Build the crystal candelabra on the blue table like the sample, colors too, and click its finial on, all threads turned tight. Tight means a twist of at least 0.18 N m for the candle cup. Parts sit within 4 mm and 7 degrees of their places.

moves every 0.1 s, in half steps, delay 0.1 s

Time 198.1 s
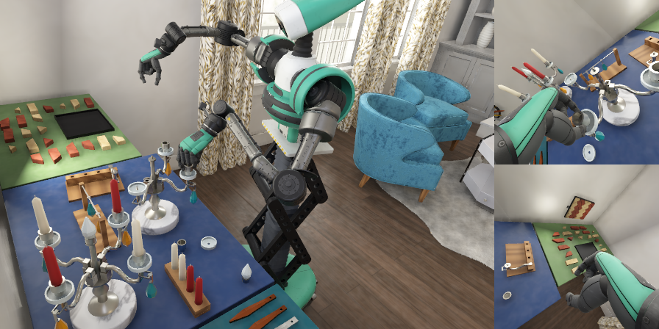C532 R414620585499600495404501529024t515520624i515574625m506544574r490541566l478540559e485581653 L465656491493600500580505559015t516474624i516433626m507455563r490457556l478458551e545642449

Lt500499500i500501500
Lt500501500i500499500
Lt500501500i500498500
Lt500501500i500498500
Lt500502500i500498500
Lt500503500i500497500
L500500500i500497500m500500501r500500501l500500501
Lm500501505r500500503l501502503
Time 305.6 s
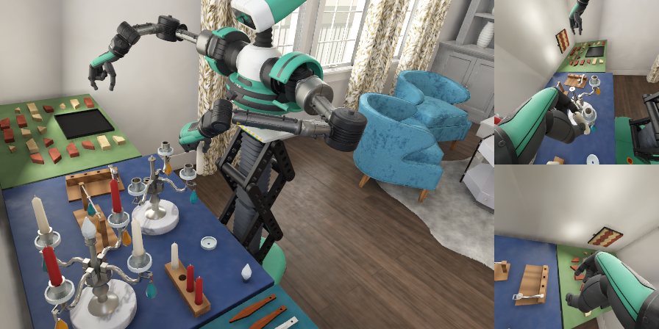C532 R378620558501600495400501495024t515520624i515574625m506544574r490541566l478540559e422580645 L474630480511592537593503464006t515469624i516441625m507455563r490458556l478458551e574595454

L467500546494506506500
L477502530494504504500
L488502515
L496500505499500502500
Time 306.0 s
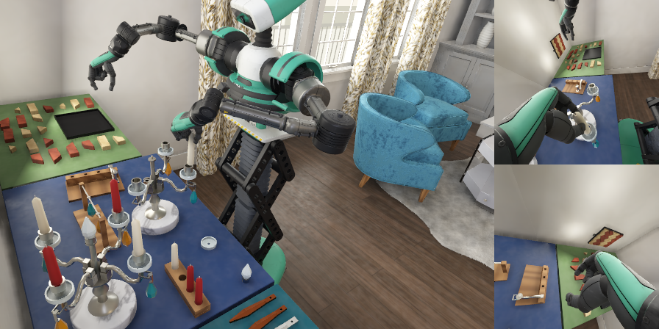C532 R378620558501600495400501495024t515520624i515574625m506544574r490541566l478540559e422580645 L467630490509594532591505460006t515469624i516441625m507455563r490458556l478458551e566597453

hold
hold
hold
L500500500
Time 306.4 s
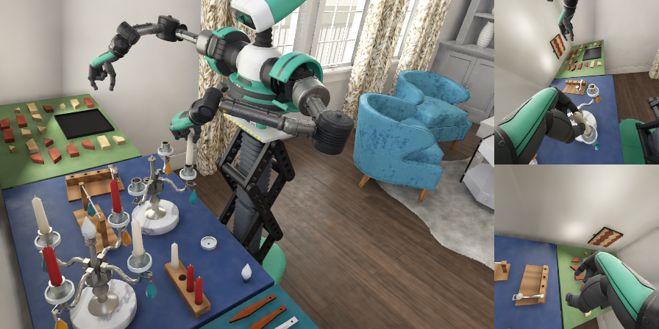C532 R378620558501600495400501495024t515520624i515574625m506544574r490541566l478540559e422580645 L466630491509595531591505460006t515469624i516441625m507455563r490458556l478458551e566597453

L497504501498500499500
L497506501
L497510501
L500510500
L500512500
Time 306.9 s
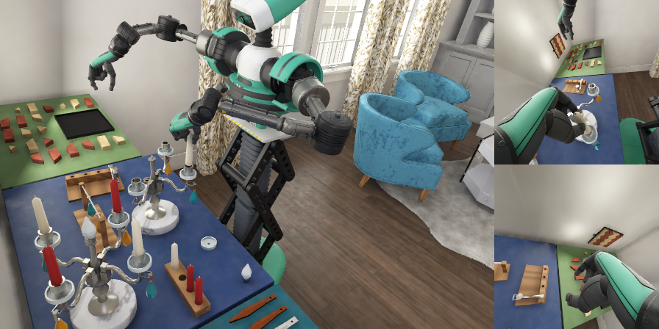C532 R378620558501600495400501495024t515520624i515574625m506544574r490541566l478540559e422580645 L466631491509595531591505459006t515469624i516441625m507455563r490458556l478458551e565597453

L500510500
L499510502
L499510502
L499512502
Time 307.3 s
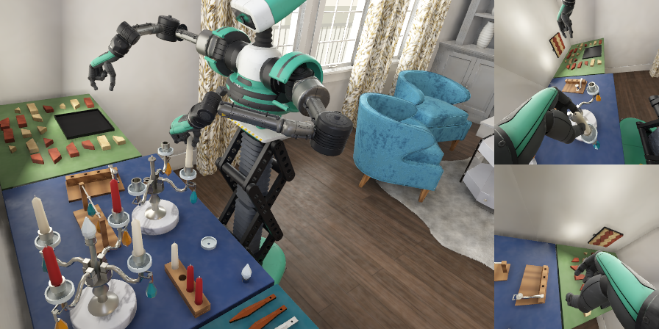C532 R378620558501600495400501495024t515520624i515574625m506544574r490541566l478540559e422580645 L466633491509595531591505460006t515469624i516441625m507455563r490458556l478458551e565598453

L500512500
L500510500
L500510500
L500510500
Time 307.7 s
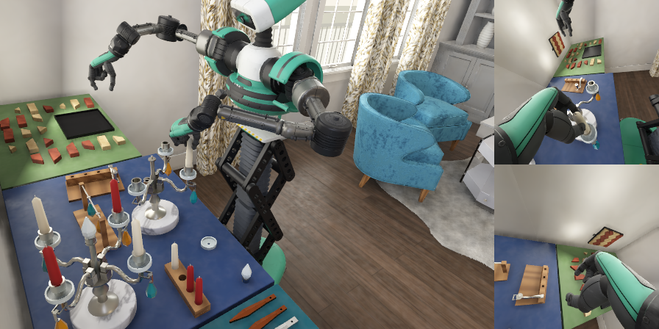C532 R378620558501600495400501495024t515520624i515574625m506544574r490541566l478540559e422580645 L466636491509595531591504459006t515469624i516441625m507455563r490458556l478458551e565599453

L500508500
hold
hold
hold
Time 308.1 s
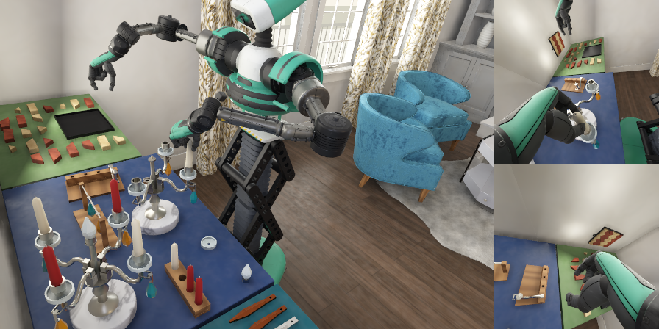C532 R378620558501600495400501495024t515520624i515574625m506544574r490541566l478540559e422580645 L466637491509595531591505459006t515469624i516441625m507455563r490458556l478458551e565599453

Lt501493498i501506498
Lt501500500i500501500
Lt500501500i500499500
Lt500502500i500499500
Lt500502500i500498500
Lt500502500i500497500
L500500500t500504500i500493500m500500502r500500503l500501503
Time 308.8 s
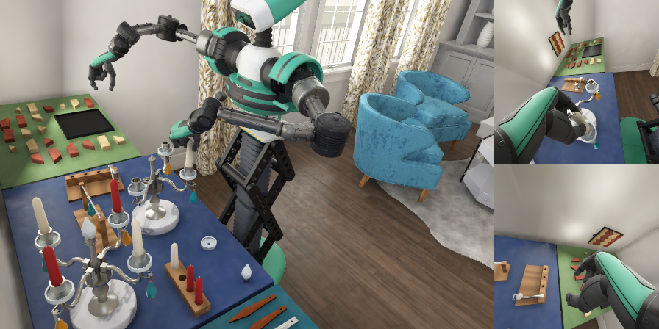C532 R378620558501600495400501495024t515520624i515574625m506544574r490541566l478540559e422580645 L466637491509595531591505459010t516472624i516439626m507455563r490458556l478458551e565599453

Lt499503500i499494500m500501507r500501504
Lm500500505r501503504l501502506
Lm500499504r500501505
L499494497m499499503r500500504l500500503
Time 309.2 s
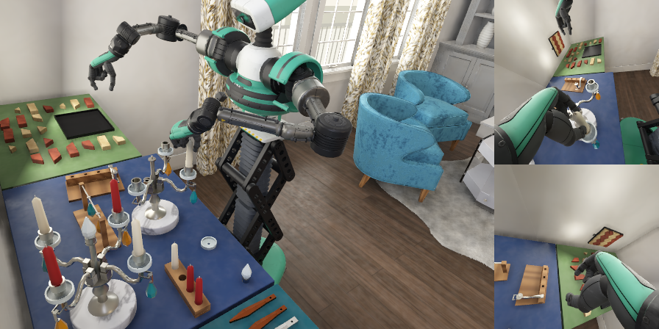C532 R378620558501600495400501495024t515520624i515574625m506544574r490541566l478540559e422580645 L466638491509595531591505460016t515475624i515432626m507456568r490460560l478460555e565599453

L498484495r500499503l500500502
L498476493m500500502r500500502
L498472493m500500502r500500502
L499472491l501500501
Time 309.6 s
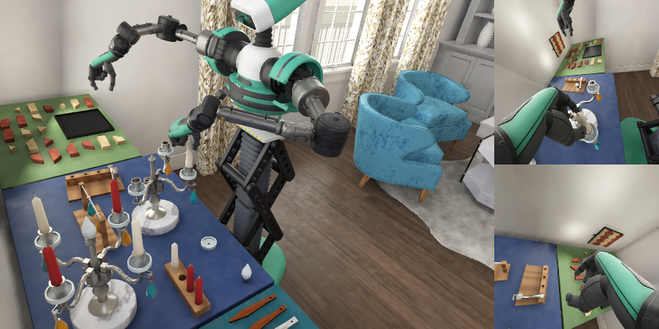C532 R378620558501600495400501495024t515520624i515574625m506544574r490541566l478540559e422580645 L465635490509595531591505460017t515476624i515431626m506455571r490460564l478461559e565599453

L497472490m500500502
L497472490
L496472492m500501501
L503474486498498499500m500501501
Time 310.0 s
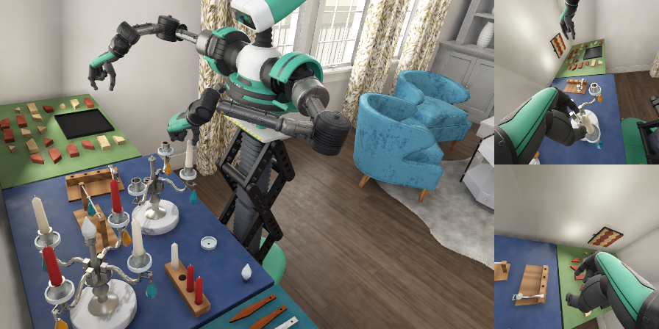C532 R378620558501600495400501495024t515520624i515574625m506544574r490541566l478540559e422580645 L465630489509595531591505459017t515476624i515431626m506456573r490460566l479461560e564598452

L514478473498494499500e523484502
L529480455499492502500
L543482437499492502500
L554482419500494500500
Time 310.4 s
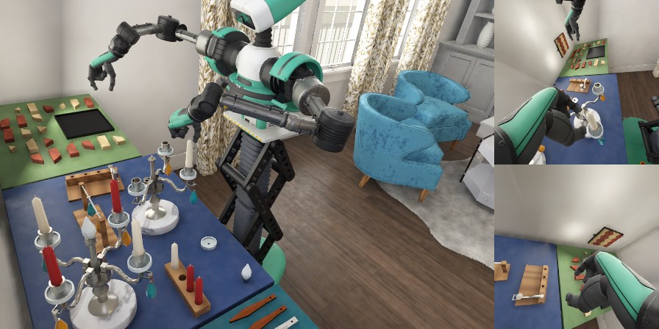C532 R377621558501600495400501495024t515520624i515574625m506544574r490541566l478540559e422580645 L467625484508595530593504462017t515476624i515431626m506457574r490460566l479461560e568595453

L561484405
L559484400
L552484400501506498500
L541484413501510498500
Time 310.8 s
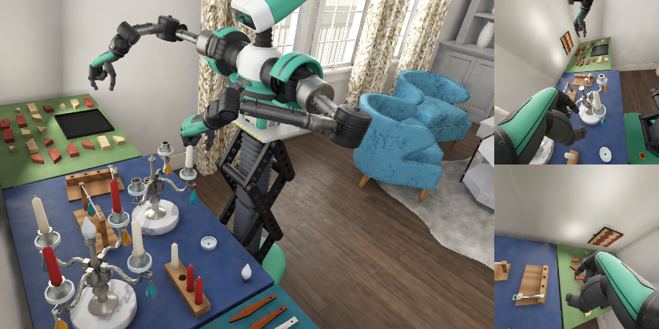C532 R378620558501600495400501495024t515520624i515574625m506544574r490541566l478540559e422580645 L478622466506595530594505465017t515476624i515431626m506457574r490460566l479461560e578593456

L531486430501510498500
L518490454500506500500
L508494477
hold
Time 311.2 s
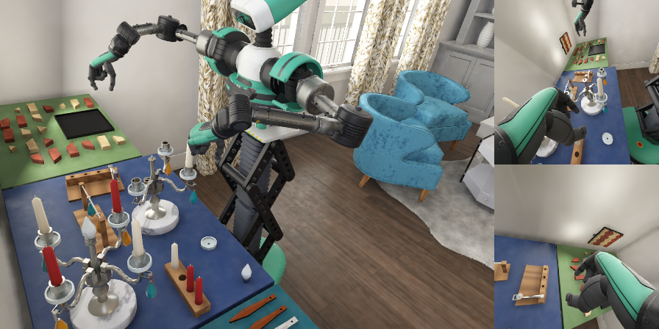C532 R378620558501600495400501495024t515520624i515574625m506544574r490541566l478540559e422580645 L485619451508595531592505460017t515476624i515431626m506457574r490460566l479461560e578593456

hold
hold
hold
R500502500 L500502500
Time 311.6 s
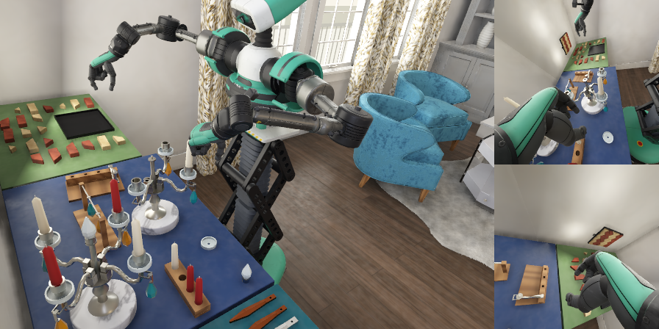C532 R378620558501600495400501495024t515520624i515574625m506544574r490541566l478540559e422580645 L486619450508595530591505460017t515476624i515431626m506457574r490460566l479461560e577593456

R500510500e496524499 L500510500e498510499
R500522500e494546498 L500522500e496528499
R500538500e492564497 L500536500e496546499
R498546499e494566498 L498544499e496552499
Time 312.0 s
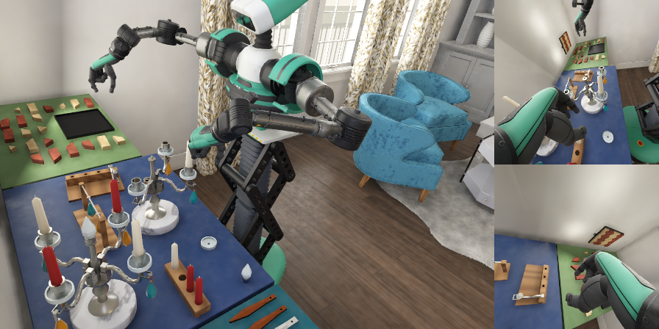C532 R378624558501600495400501495024t515520624i515574625m506544574r490541566l478540559e421584645 L486622450508595530591505460017t515476624i515431626m506457574r490460566l479461560e577595455

R498548499e494562498 L498546499e498548499
R500540500e496552499 L500540500e499540497
R502540501e496554499 L502542501501500498500e499546497
R501544503e494562498 L502544501e497554497
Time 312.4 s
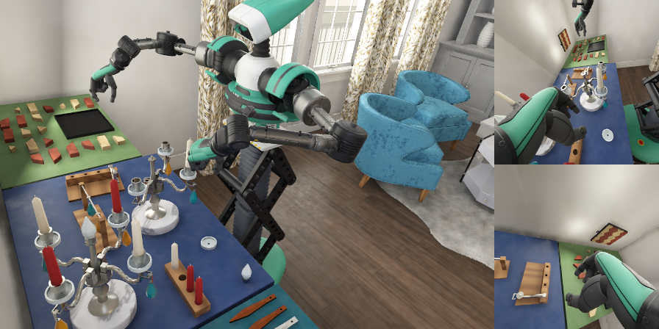C532 R377633558501600495400501495024t515520624i515574625m506544574r490541566l478540559e420596644 L485631450508595530592505460017t515476624i515431626m506457574r490460566l479461560e577604455

R500546500501500498500e493566495 L499546502e497558497
R498546499e493564495 L498544499e499554497
R498546499e493562495 L498546499e499550497
R500548500e494560498 L500546500e499548497
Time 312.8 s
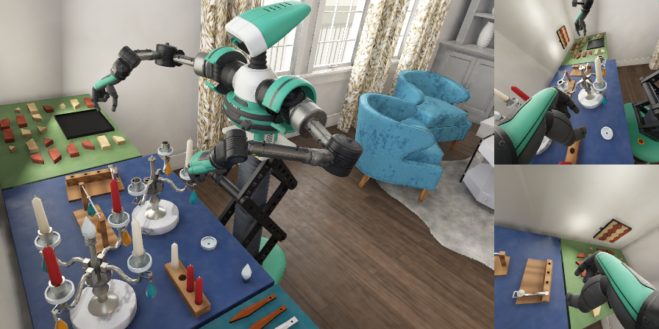C532 R377643558502600496400502495024t515520624i515574625m506544574r490541566l478540559e419609644 L485641450509595531592504460017t515476624i515431626m506457574r490460566l479461560e577615455

R500544500e494556498 L502544501e501546498
R502540501e494552498 L502540501e499544497
R500538500e494550498 L500538500e499542497
R500540500e494550498 L500538500e499540497
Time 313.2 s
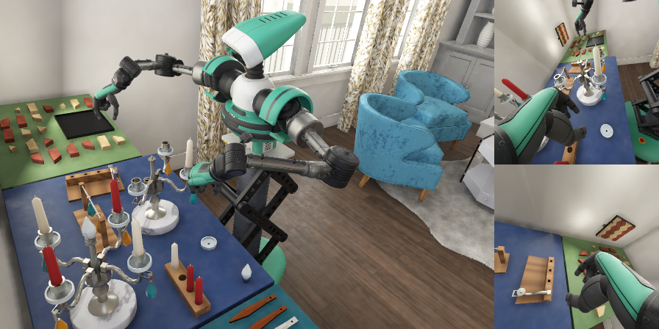C532 R378651558502600496400502495024t515520624i515574625m506544574r490541566l478540559e418620643 L485649450509595531592504460017t515476624i515431626m506457574r490460566l479461560e577624454

R500538500e494550498 L500538500e499538497
R500538500e494548498 L500538500e501536498
R500534500e492546497 L500536500e499534497
R500540500e492552497 L500538500e501538496
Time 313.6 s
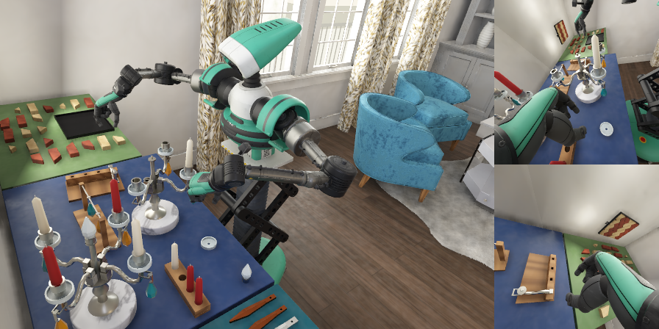C532 R377659558502600496400502495024t515520624i515574625m506544574r490541566l478540559e417630643 L485657450509595531592504460017t515476624i515431626m506457574r490460566l479461560e577632454

R500544500e491560497 L499544502e501544496
R500548500e491566497 L500546500e501546496
R500542500e491566495 L500544500e501544496
R502536501e491562495 L502536501e501540496
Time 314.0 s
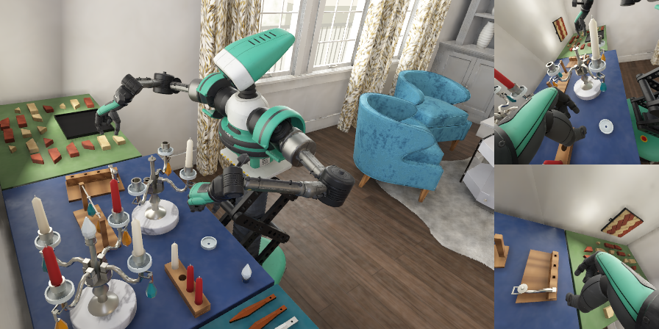C532 R377668558502600496400502495024t515520624i515574625m506544574r490541566l478540559e415642643 L485666450509595531592504460017t515476624i515431626m506457574r490460566l479461560e577640453

R502524501e490556492 L501524503e501534498
R501514503499500502500e492542493 L502514501e501522498
R501502503e498524495 L502502501499500502500e503508499
L502498501e502500501
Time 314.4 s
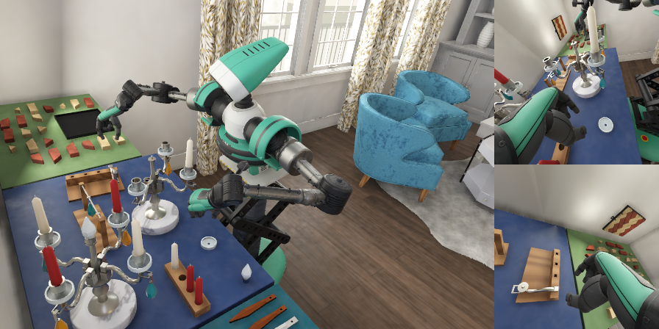C532 R377672558501600495400501495024t515520624i515574625m506544574r490541566l478540559e413653641 L485671450509595531592504460017t515476624i515431626m506457574r490460566l479461560e577647453

Le500496500
hold
hold
R503494486507488498500t501501500i500498500
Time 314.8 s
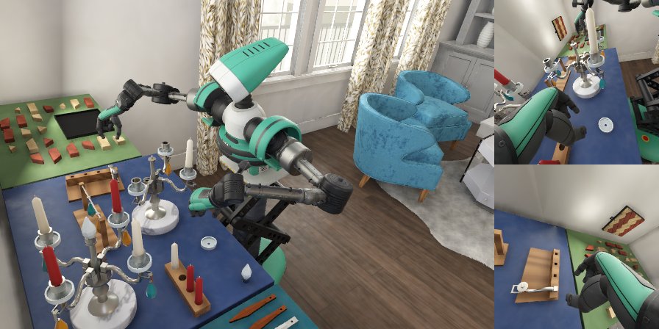C532 R378672558501600495400501496024t515520624i515574625m506544574r490541566l478540559e413654641 L486670451508595530592505460017t515476624i515431626m506457574r490460566l479461560e578647453

R507484475513476498500t501505500i500495500
R511472462520464498500t500504500 L500502500
R516466455524456498500t500504500i500496500
R518462449526450499500i500496499
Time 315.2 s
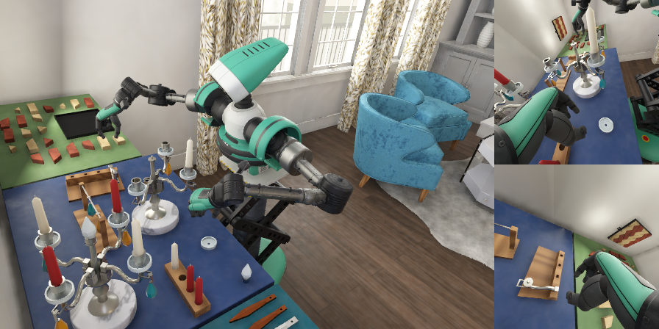C532 R379668553502600505402503478018t515524624i515570625m506544574r490541566l478540559e410654635 L486670450508595530592505460017t515476624i515431626m506457574r490460566l479461560e578647453

R520462448525448500500t501513497i502486496m500500498r500500498l501500499e479472440
R522460449525448502500t500501500i500499500m500500501r500499500l501500500e484460450
R524460449522448504500t501509498i501492498m500500499r500500499l501500499e487452457
R527462448520446505500t499495502i498507502m500500501r500500501l500500501e490456456
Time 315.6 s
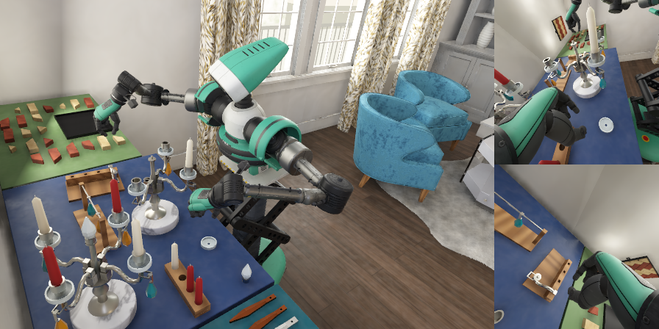C532 R383660543496597523416510446008t516530623i516563624m506544573r490540565l479540559e406649623 L486670450508595530592505460017t515476624i515431626m506457574r490460566l479461560e578647453

R527466448519446507500e493466455
R528468444516446508500t499494501
R529474442514446507500
R531486441512446508500
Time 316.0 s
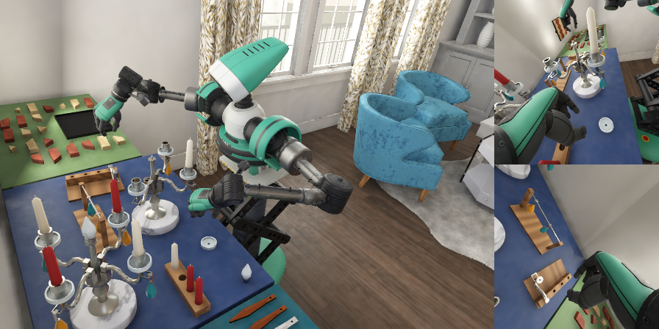C532 R388653533482593531441515421014t515526624i515567625m507544574r490540566l479540560e404642614 L486670450508595530592505460017t515476624i515431626m506457574r490460566l479461560e578647453

R529496440509444510500
R529508440505444510500
R527518442502444511500
R524530443500444513500
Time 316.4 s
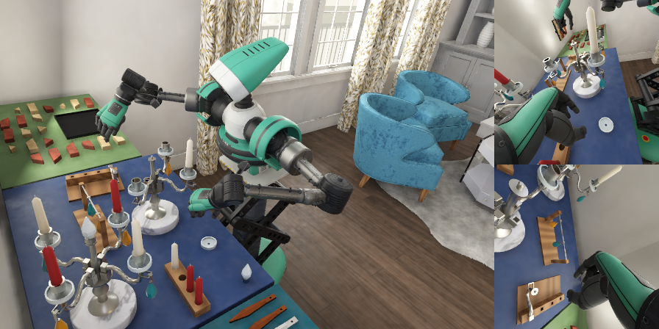C532 R393652521464590526474518405015t515526624i515568625m507544574r490540566l479540560e404641605 L486671450508595530592505460017t515476624i515431626m506457574r490460566l479461560e578647453

R521538446497444514500
R517546451495446515500
R516548455493446514500
R513552458488446515500
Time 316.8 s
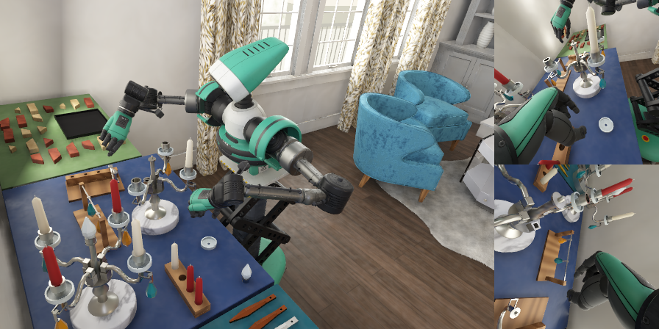C532 R397660509449585508510515402015t515526624i515568625m507544574r490540566l479540560e404646604 L486671450508595530592505460017t515476624i515431626m506457574r490460566l479461560e578647453

R510554459486446514500
R507556462484448516500
R507556462482448515500
R506556464479448516500
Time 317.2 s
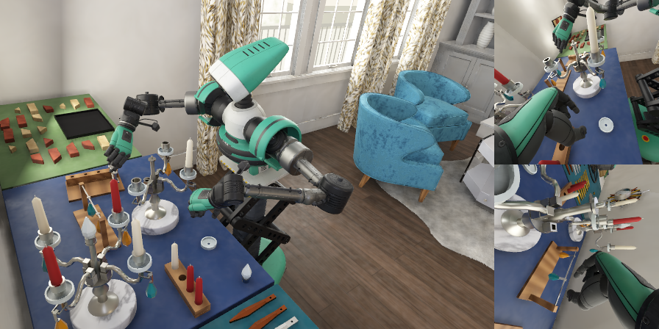C532 R399671500442579480544510411015t515526624i515568625m507544574r490540566l479540560e405655607 L486670450508595530592505460017t515476624i515431626m506457574r490460566l479461560e578647453

R503556463478448515500
R503558463476448515500
R500558464474450514500
R498558463474450514500
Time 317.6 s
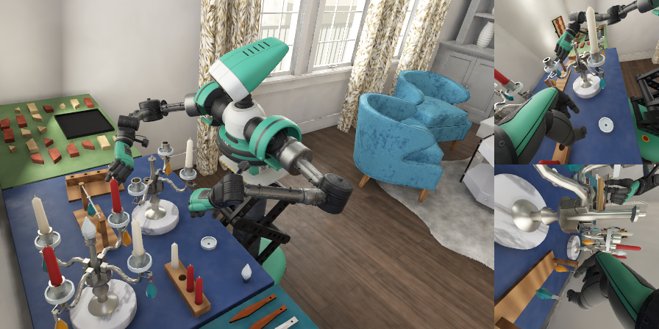C532 R400682491448568449572503431015t515526624i515568625m507544574r490540566l479540560e407663612 L486670450508595530592505460017t515476624i515431626m506457574r490460566l479461560e578647453

R496556463472452513500
R495554460472452513500
R493552459472452513500
R493548459473454512500
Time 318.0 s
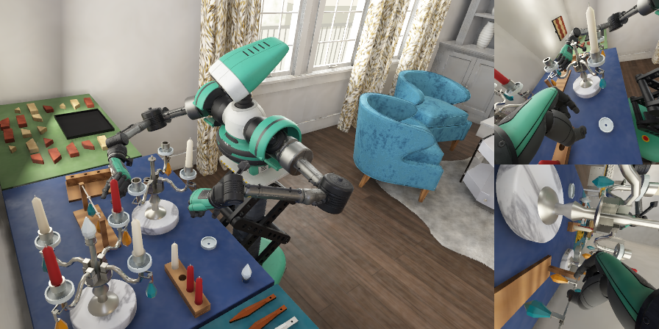C532 R400692482464552423590499457015t515526624i515568625m507544574r490540566l479540560e410673610 L486670450508595530592505460017t515476624i515431626m506457574r490460566l479461560e578647453

R493540459473458510500
R495528466478468507500
R496516475485478505500
R498508489492488504500
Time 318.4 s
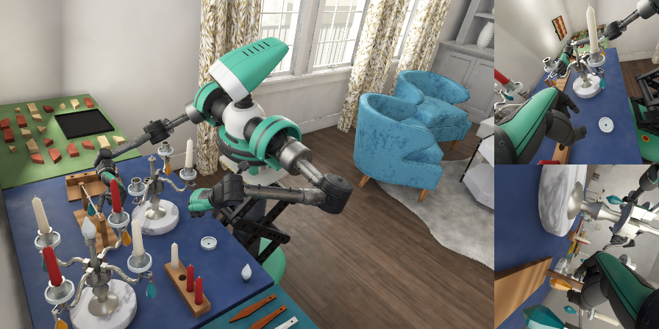C532 R399699475484537408598499482015t515526624i515568625m507544574r490540566l479540560e415683598 L486671450508595530592505460017t515476624i515431626m506457574r490460566l479461560e578647453

hold
hold
hold
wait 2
R498500499
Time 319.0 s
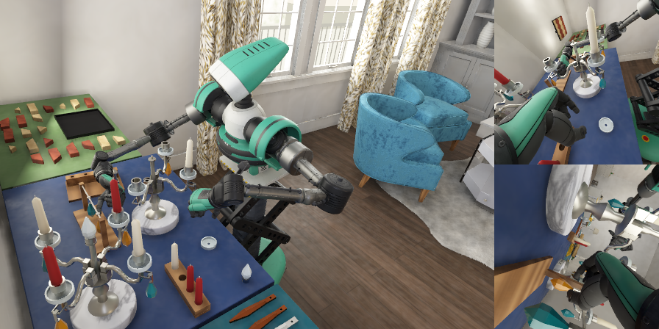C532 R399700474487534407599500486015t515526624i515568625m507544574r490540566l479540560e416684595 L486671450508595530592505460017t515476624i515431626m506457574r490460566l479461560e578647453

hold
hold
hold
R500502489
R500506477
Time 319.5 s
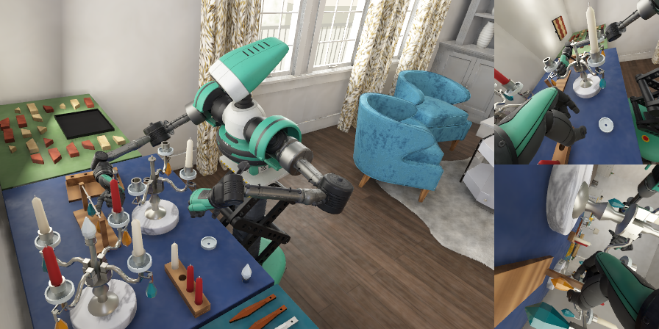C532 R399700473487534407599500486015t515526624i515568625m507544574r490540566l479540560e416684594 L486671450508595530592505460017t515476624i515431626m506457574r490460566l479461560e578647453

R499508468
R497510467
R495508473
R497508480
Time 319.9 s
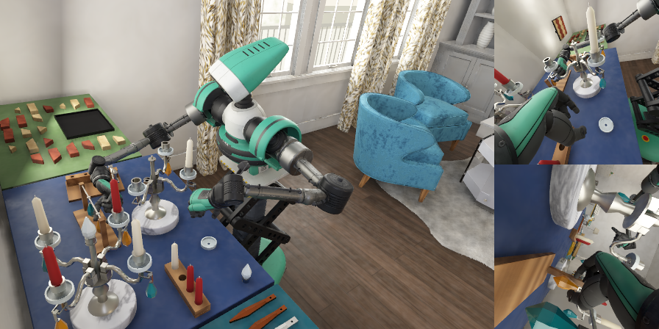C532 R399702467487535407599500486015t515526624i515568625m507544574r490540566l479540560e417683588 L486671450508595530592505460017t515476624i515431626m506457574r490460566l479461560e578647453

R496504486
R499502491
R499500496
hold
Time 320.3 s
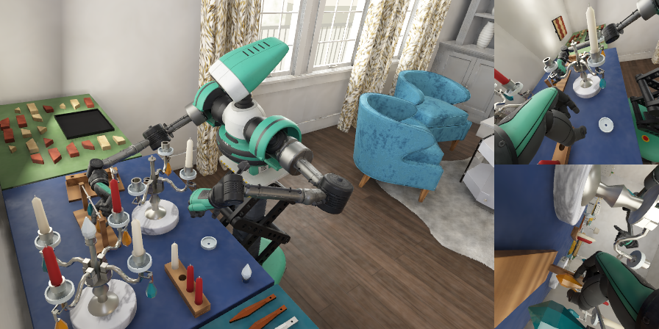C532 R398702464487534407599500486015t515526624i515568625m507544574r490540566l479540560e418682584 L486671450508595530592505460017t515476624i515431626m506457574r490460566l479461560e578647453

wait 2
Rt500505500i500495500
hold
Rt500505500i501494500
Rt500504500i501494500
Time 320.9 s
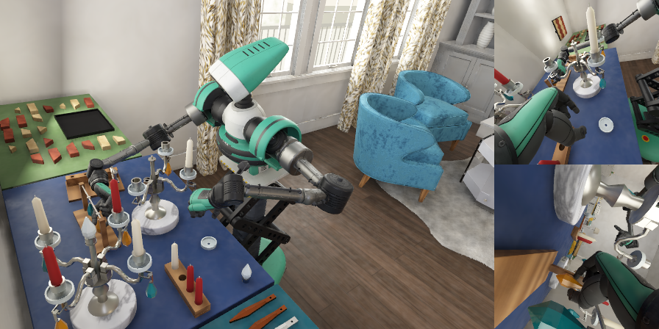C532 R398702464487534407599500486010t515529624i515564626m507544574r490540566l479540560e418682584 L486671450508595530592505460017t515476624i515431626m506457574r490460566l479461560e578647453

Rt500501500i500498500
Rt501505499i501494498l500500499
Rt501510497i501489496m500500497r500500497l500500497
Rt501514495i502486495
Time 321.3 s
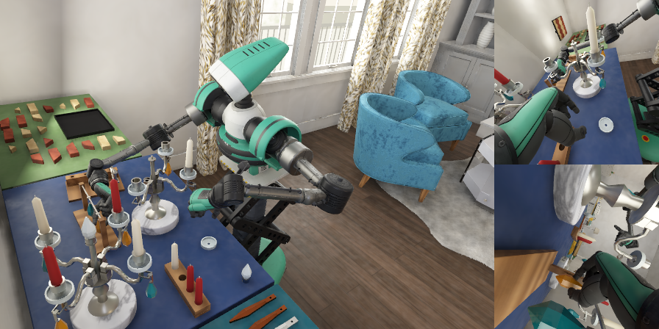C532 R398702464487534407599500486007t515530625i515561626m507544574r490540566l479540559e418682584 L486671450508595530592505460017t515476624i515431626m506457574r490460566l479461560e578647453

R500494500t501514495m500500497r500500497l501501497
R500486500t502515495i503485495m500500497r500500497l501501498
R503482503t502515496m500500497l501501498
R510486508i503484495m500500497r500500497l500500498
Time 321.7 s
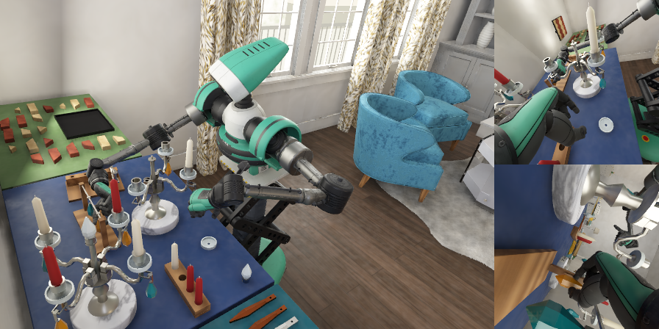C532 R398701464487534407599500486005t515532624i516560625m507544570r490540562l479540556e418682584 L486671450508595530592505460017t515476624i515431626m506457574r490460566l479461560e578647453

R515494512t502516495i502484494m500500497l500500498e493500521
R515498512m500500497r500501497l500500498
R512490508t502517495i502483494m500500497l500501498
R507482505
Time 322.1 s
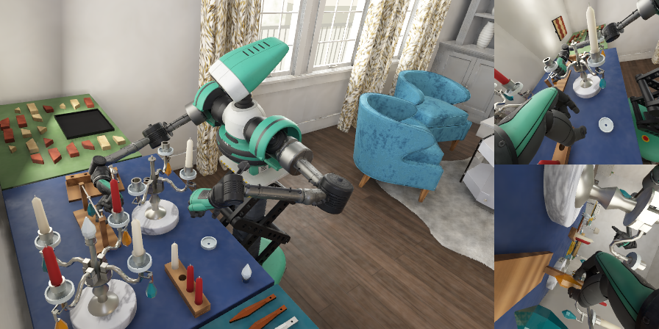C532 R400700466486534407599500486005t515532624i516560625m507544566r490540559l479541553e417682588 L486670450508595530592505460017t515476624i515431626m506457574r490460566l479461560e578647453

R502478501t502518494m500501498r500501498l500501498
R500486500i503482493m500501498
Rt502518494r499501499
Rr499502499
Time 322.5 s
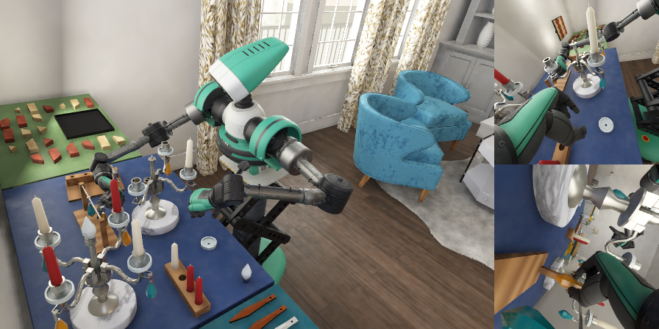C532 R401697467487535407599500486005t515532624i516560626m507545563r490542556l478542551e416681589 L486671450508595530592505460017t515476624i515431626m506457574r490460566l479461560e578647453

Rt502519493i502481492
R501498503r500501500
R512488513
R522474527502496501500
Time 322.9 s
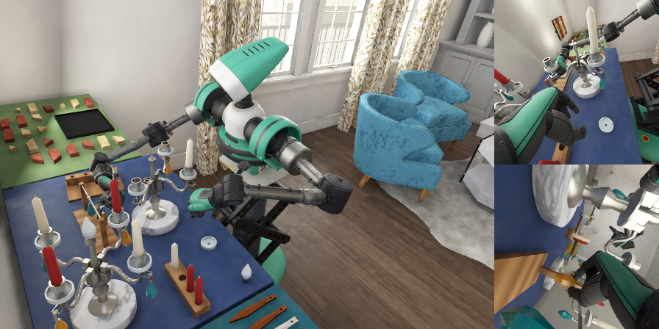C532 R401697467487534407599500486005t515532624i516560625m507545563r490543556l478542550e416681589 L486671450508595530592505460017t515476624i515431626m506457574r490460566l479461560e578647453

R533456544507482498500
R538438556510468495500
R536418561513456494500
R530406566511450493500e475446491
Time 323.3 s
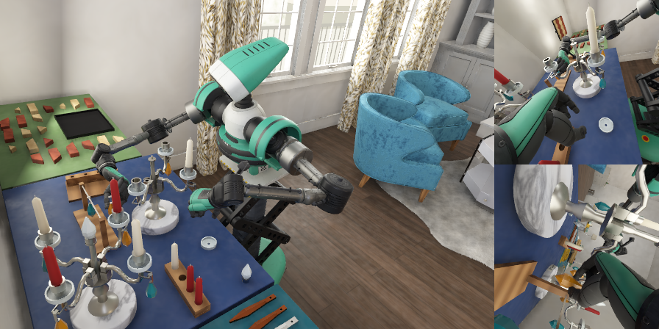C532 R407689474497538408600499496005t515532624i516560625m507545563r490543556l478542550e414679594 L486670450508595530592505460017t515476624i515431626m506457574r490460566l479461560e578647453

R515394567504450495500e478442484
R498394565497454497500e481444481
R474400561489458500500
R455414556487464502500
